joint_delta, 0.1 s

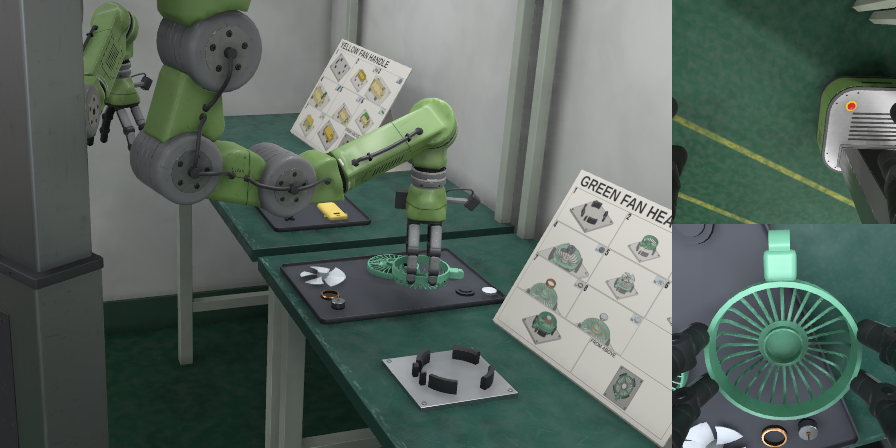R joints 15 -18 79 45 131 134 -102, 485 -304 85, 1 1 -100, -80 -60 -1, 88, tips 19 -52 147, 18 51 147, -18 51 147, -18 -52 147. L joints 35 -21 87 51 110 159 165, 405 426 156, 0 0 -100, 0 -100 0, 126, tips 18 74 147, 18 -74 147, -18 -74 147, -18 74 147. Torso joints 710. Base. Camera -843 -1190 745, 73 59 -35, 64 -76 5

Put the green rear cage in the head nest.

R539474501539472537629486t500516500i500475499m500476499r500526499 L500501499500500500501500 B500500500
